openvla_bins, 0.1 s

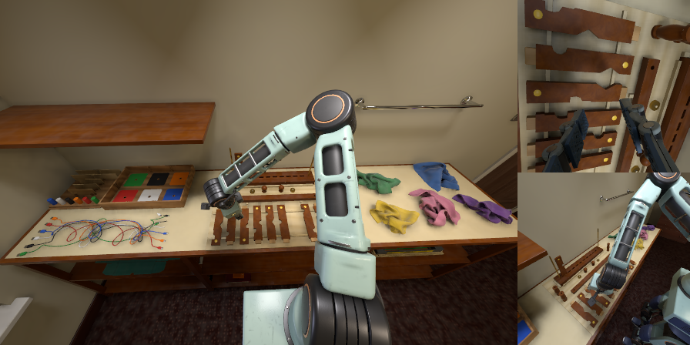R -94 166 759, 10 39 92, -44 -81 39, 46. Base. Camera 814, 0 -71 -70

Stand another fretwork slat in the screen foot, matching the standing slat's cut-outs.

130 138 125 121 115 106 85 128 128 128
